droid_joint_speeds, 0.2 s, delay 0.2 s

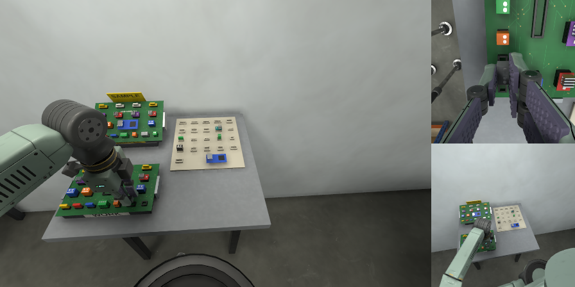R joints -93 102 76 133 72 92 -120, 533 134 74, 0 -1 -100, 98 -20 0, 12. Torso joints 619. Base. Camera 234 -21 529, 67 -18 -72, -26 -96 0

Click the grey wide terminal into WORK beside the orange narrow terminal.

[-0.01, -0.01, 0.07, 0.06, 0.09, -0.04, -0.03, 1.00, 0.000, 0.000, 0.000, 0.00]
